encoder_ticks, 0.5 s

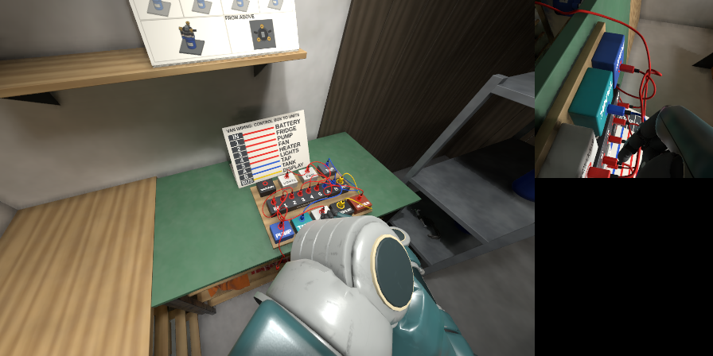R joints -54 -3 61 104 122 -56 -160, 109 -486 899, 63 -59 -50, 73 67 12, 10, tips 14 31 124, 15 66 125, 7 44 65, -10 42 58, -21 40 53. Torso joints 803. Base. Head -54 49. Camera 94 -67 1521, 39 -53 -76, -80 -59 0
1436,2014,2747,3234,3437,1408,223,10,14,31,124,15,66,125,7,44,65,-10,42,58,-21,40,53,803,0,0,2048,1439,2606

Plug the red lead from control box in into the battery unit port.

1288,1981,2723,3472,3291,1522,475,12,15,28,124,14,66,126,7,42,72,-10,42,65,-21,39,58,802,0,0,2048,1439,2606
